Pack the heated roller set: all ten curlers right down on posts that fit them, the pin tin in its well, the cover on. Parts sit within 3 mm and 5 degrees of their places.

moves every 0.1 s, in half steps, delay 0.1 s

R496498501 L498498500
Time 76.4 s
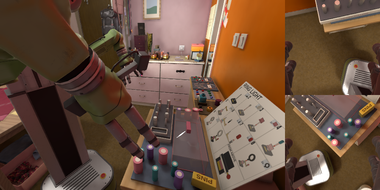C526 R492544310530582548547531417126t518426647i518574647m482574647r482426647e410512319 L484566444539591484454504411126t518574647i518426647m482426647r482574647e394534423

R489502499498504500500t500506500i500494500m500494500r500506500
R478506495495512503500t500512500i500489500m500489500r500511500
R458516490489524507500t500511500i500489500m500489500r500511500
R436526485485538512500t500509499i500490499m500490499r500510499
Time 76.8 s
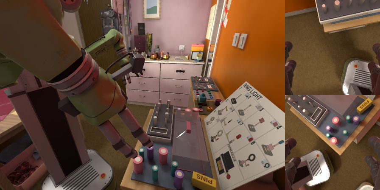C526 R489545308531584543541529414114t518435647i518565647m482565647r482435647e408515320 L484566444539591484454504411126t518574647i518426647m482426647r482574647e394534423

R421534481483550513500t500506500i500489500m500489500r500511500
R414536477480556509500t500505500i500489500m500489500r500511500
R409538476479556507500t500505500i500488500m500488500r500512500
R409538476481558505500t500507500i500489500m500489500r500511500
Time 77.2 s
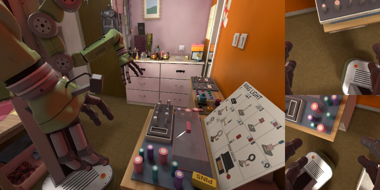C526 R470554302537592514498516401090t518444647i518550647m482550647r482450647e391534331 L484565444539591484454504411126t518574647i518426647m482426647r482574647e394534423

R409538476482560501500t500508500i500489500m500489500r500511500
R409538476481558497500t500508500i500488500m500488500r500512500
R409538476480558495500t500509500i500488500m500488500r500512500
R407538476481558490500t500509500i500488500m500488500r500512500
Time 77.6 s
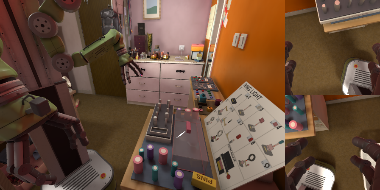C526 R453561297539591488460505408069t518453647i518538647m482538647r482462647e376543340 L484565444539591484454504411126t518574647i518426647m482426647r482574647e394534423

R410536478480554486500t500509500i500489500m500489500r500511500
R415534480482550484500t500511500i500495500m500495500r500505500
R430528485484542487500t500512500i500496500m500496500r500504500
R454518489487528491500t500505500
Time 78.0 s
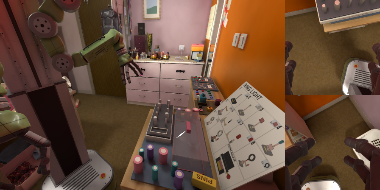C526 R434569291538584461428500431046t518466647i518528647m482528647r482472647e355548354 L484565444539591484454504411126t518574647i518426647m482426647r482574647e394534423

R476510494492514494500t500508498i500484496m500484496r500516496
Rt500503500i500499500m500499500r500501500
Rt500507499i500492498m500492498r500507498
Rt500501501i500506502m500506502r500494502
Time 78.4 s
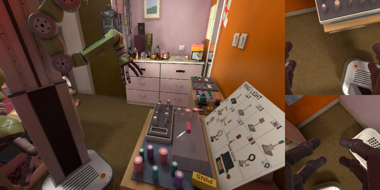C526 R429570289537581453421500438030t518474646i518520646m482520646r482479646e347548360 L484565444539591484454504411126t518574647i518426647m482426647r482574647e394534423

Ri500505501m500505501r500495501
B502503500
B505509500
B511519500
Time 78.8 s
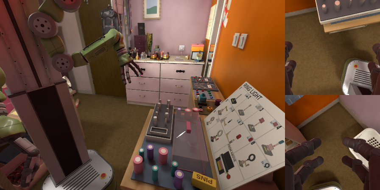C526 R430570290537581454421500438034t518475647i518525647m482525647r482475647e349548360 L485565444539591484454504411126t518574647i518426647m482426647r482574647e396534424

B516529500
B521537500
R512500505 B525544500
L507504502 B529550500
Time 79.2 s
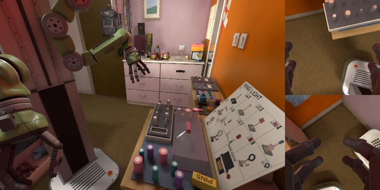C526 R447570296537581454422500438035t518475647i518525647m482525647r482475647e366548366 L502565451539591484454504411126t518574647i518426647m482426647r482574647e413534430

B531554500
B533556500
B533556500
B532556500
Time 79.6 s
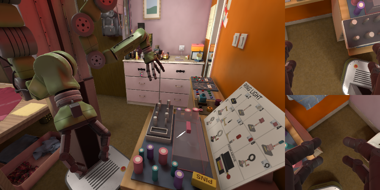C526 R474570306537581454421500438035t518475647i518525647m482525647r482475647e392548376 L529566460539591484454504411126t518574647i518426647m482426647r482574647e439534439

B531555500
B530551500
B527546500
B522539500
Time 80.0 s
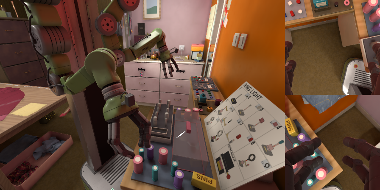C526 R497570314536581453421500438035t518475647i518525647m482525647r482475647e412548383 L552566469539591483454504411126t518574647i518426647m482426647r482574647e458534446

B518531500
B513522500
B508513500
hold
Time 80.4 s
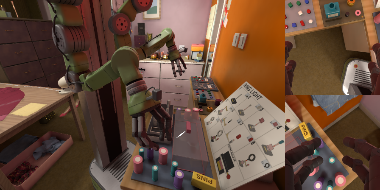C526 R511571319536581453421499438035t518475647i518525647m482525647r482475647e428548389 L566566474539591483454504411126t518574647i518426647m482426647r482574647e475534452

hold
hold
hold
hold
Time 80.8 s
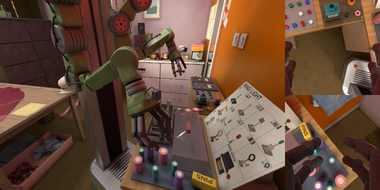C526 R509570319537581454421500438035t518475647i518525647m482525647r482475647e428548389 L564565473539591484454504411126t518574647i518426647m482426647r482574647e475534452

hold
hold
hold
hold
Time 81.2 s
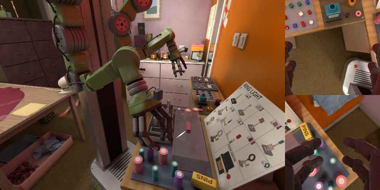C526 R510570319536581453422500438035t518475647i518525647m482525647r482475647e428548389 L565566473539591484454504411126t518574647i518426647m482426647r482574647e475534452

hold
R498504500e500506500 L498504500e500506500
R500518500e500520500 L498520500e500520500
R500536502e500534500 L500536502e500534500
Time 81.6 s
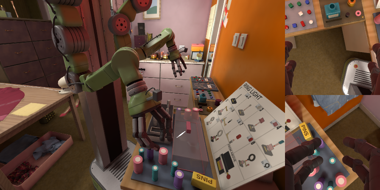C526 R510572319537581454422500438035t518475647i518525647m482525647r482475647e428550389 L565568473539591484454504411126t518574647i518426647m482426647r482574647e475536452

R498548500e497542503 L500546502e498542500
R498550500e497542503 L498550500e498544499
R498544500e498540500 L498546500e498542499
R498540500e500540500 L498540500e500540500
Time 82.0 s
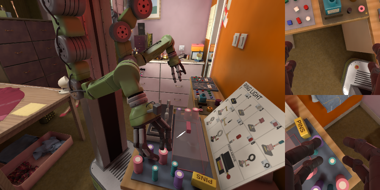C526 R510583319536581454421500438035t518475647i518525647m482525647r482475647e428559389 L565578473539591484454504411126t518574647i518426647m482426647r482574647e475545452

R498538500e500540500 L498538500e500540500
R500532502e501540498 L498532500e500538502
R500518502e505534497 L500520500e502532501
hold
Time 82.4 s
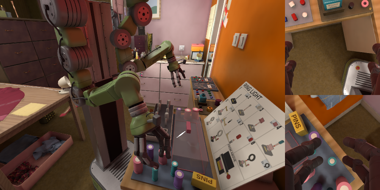C526 R510590319536581454422500438035t518475647i518525647m482525647r482475647e428566389 L565585473539591484454504411126t518574647i518426647m482426647r482574647e475552452

hold
hold
hold
hold
R498514500t500503499i500497499m500497499r500503499
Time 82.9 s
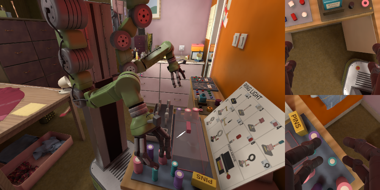C526 R510590319537581454422500438035t518475647i518525647m482525647r482475647e428568389 L565585473539591484454504411126t518574647i518426647m482426647r482574647e475554452

R497530503t500506498i500491498m500491498r500509498
R495550505500502500500t500502499i500497499m500497499r500503499
R497562505t500499501i500502501m500502501r500499501
R497552505i500504501m500504501r500496501
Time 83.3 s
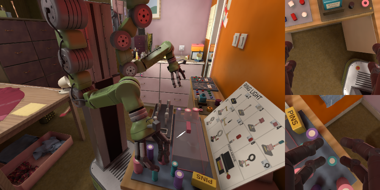C526 R510598320536581453421500439026t518478645i518520645m482520645r482480645e425567391 L565585473539591484454504411126t518574647i518426647m482426647r482574647e475554452

R497530503
R498514500
hold
hold
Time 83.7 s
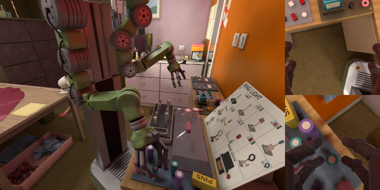C526 R509604320536581453421500439031t518476647i518524646m482524646r482476646e424567392 L565585473539591484454504411126t518574647i518426647m482426647r482574647e475554452

Rt500503500i500498500m500498500r500502500
Rt500506500i500495500m500495500r500505500
hold
Rt500505500i500495500m500495500r500505500
Rt500503499i500496499m500496499r500504499
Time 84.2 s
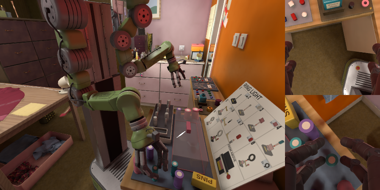C526 R510604320536581453421500439021t518482647i518519646m482519646r482480646e424567392 L565585473539591484454504411126t518574647i518426647m482426647r482574647e475554452

Rt500511496i500485495m500485495r500515495
R498496500t500502499i500497499m500497499r500503499
R498480500t500507498i500490497m500488496r500512496
R501460504t500494502i500506503m500500501r500501501
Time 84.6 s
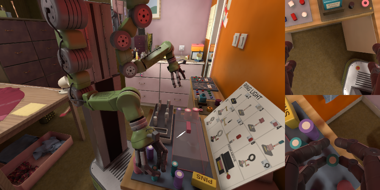C526 R509604320536581453421500439005t518489644i518510644m482517646r482483646e424567392 L565585473539591484454504411126t518574647i518426647m482426647r482574647e475554452

R504436516500498500500t500495502m500499501
R510422532500494500500
R518438562500488502500
R526462584500484502500
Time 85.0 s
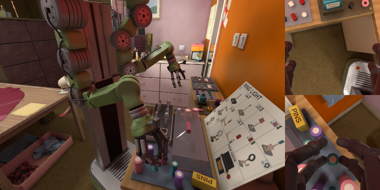C526 R511590325538581454423500436015t518484647i518515647m482518647r482482647e426568390 L565585473539591484454504411126t518574647i518426647m482426647r482574647e475554452

R528476594502482500500m500497499r500503499
R529482598502480500500
R531484597502480500500 L498498500
R531482597502480500500m500497499r500504499
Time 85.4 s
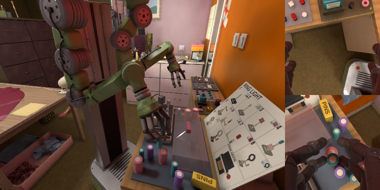C526 R518584346543581460432500426016t518484647i518516647m482517647r482482647e424567388 L565585473539591484454504411126t518574647i518426647m482426647r482574647e475554452

R529484598502480500500m500496499
R529484600502480500500
R531484599500480500500
R530484594500480500500
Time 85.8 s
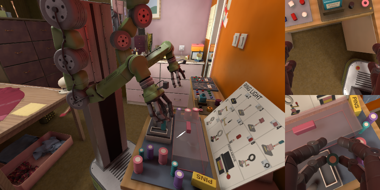C526 R524581367549581466444500417016t518484647i518516647m482517647r482483647e428568386 L565585473539591484454504411126t518574647i518426647m482426647r482574647e475554452

R523486575502484500500m500496498r500504498
R515490552502488501500r500505498
R506496525m500495498
R500500506502498500500
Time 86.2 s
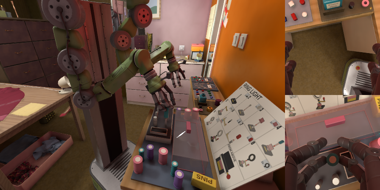C526 R529578381551581471452499412016t518484647i518516647m482517647r482483647e433568386 L565585473539591484454504411126t518574647i518426647m482426647r482574647e475554452

R498500500
hold
hold
Rr500505498
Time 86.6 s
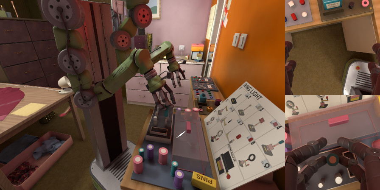C526 R529578382552581472453500412016t518484647i518516647m482517647r482483647e432568386 L565585473539591484454504411126t518574647i518426647m482426647r482574647e475554452

R498504500m500494498
R498514500r500506498
R498522499
R498526499
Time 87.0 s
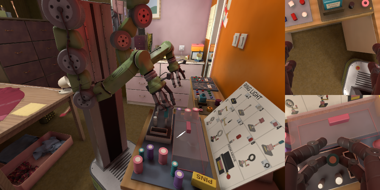C526 R529581382552581472453500412016t518484647i518516647m482517647r482483646e431568386 L565585473539591484454504411126t518574647i518426647m482426647r482574647e475554452

R498536500
R498552500m500493499
R498554500
R498542500
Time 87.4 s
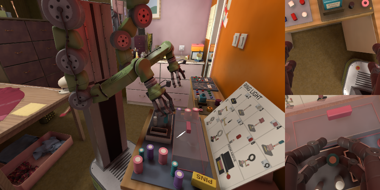C526 R529591382551581472452500412016t518484647i518516647m482517647r482483646e426568385 L565585473539591484454504411126t518574647i518426647m482426647r482574647e475554452

R498524500t500494500i500506500m500499498r500500499
R498510500t500490500i500510500m500505498r500495499
Rm500507498r500494499
Rm500508499r500493499
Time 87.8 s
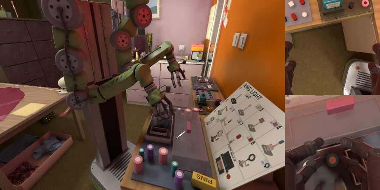C526 R529595382552581472453500412032t518475647i518524647m482520645r482479646e425567385 L565585473539591484454504411126t518574647i518426647m482426647r482574647e475554452

Rm500506501r500495501
hold
hold
hold
R500482500
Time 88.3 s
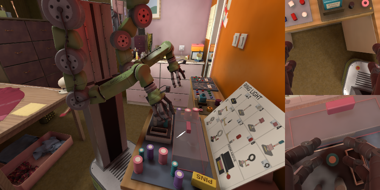C526 R529595382552581472453500412035t518474647i518526647m482526646r482474647e425567385 L565585473539591484454504411126t518574647i518426647m482426647r482574647e475554452

R497464497t500497500i500503500m500503500r500497500
R486454479500506502500t500495500i500505500m500504500r500495500
R472456455502514501500m500504500
R459478438502520501500
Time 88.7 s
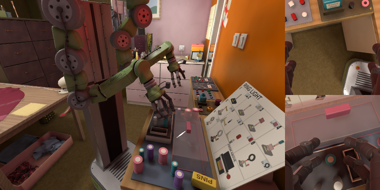C526 R527587378550581471450500413042t518471647i518529647m482529646r482471647e426567385 L565585473539591484454504411126t518574647i518426647m482426647r482574647e475554452

R450504426503526503500
R447518421503528503500
R446520419501528504500
R449520420501528504500
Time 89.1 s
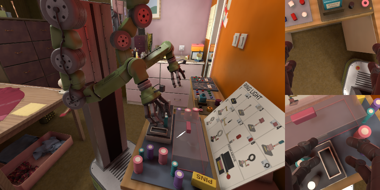C526 R516588362543583465435502424045t518469647i518531647m482530646r482469647e418567387 L565585473539591484454504411126t518574647i518426647m482426647r482574647e475554452

R449518420500528502500
R447520421499528502500
R447520421499528502500
R447518421498528500500
